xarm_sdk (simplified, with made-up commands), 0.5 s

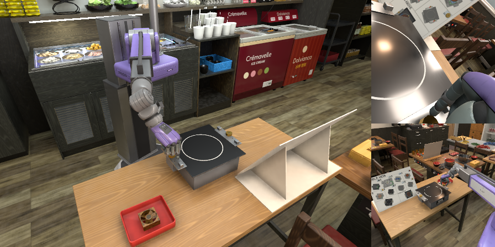R 646 -333 114, -1 -1 -100, 97 24 -1, 17, tips 15 23 122, 15 74 123, 6 35 86, -9 31 78, -18 33 70. Base. Camera 1140 -760 668, -59 60 -54, 71 70 0
arm.set_servo_cartesian([645.8, -332.8, 114.2, -179.4, 0.7, 103.9])
arm.set_gripper_position(154)
arm.move_thumb(15.0, 22.5, 121.5)
arm.move_index(14.8, 73.6, 123.2)
arm.move_middle(6.2, 35.2, 86.0)
arm.move_ring(-8.6, 31.3, 78.5)
arm.move_little(-18.1, 32.6, 70.2)
base.move(0.0, 0.0, 0.0)

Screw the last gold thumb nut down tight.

arm.set_servo_cartesian([646.6, -333.3, 114.8, -179.9, 0.0, 171.0])
arm.set_gripper_position(157)
arm.move_thumb(14.9, 22.9, 121.5)
arm.move_index(14.7, 73.4, 123.1)
arm.move_middle(6.2, 36.1, 86.6)
arm.move_ring(-8.6, 31.0, 77.2)
arm.move_little(-18.0, 32.9, 71.1)
base.move(0.1, 0.0, 0.0)
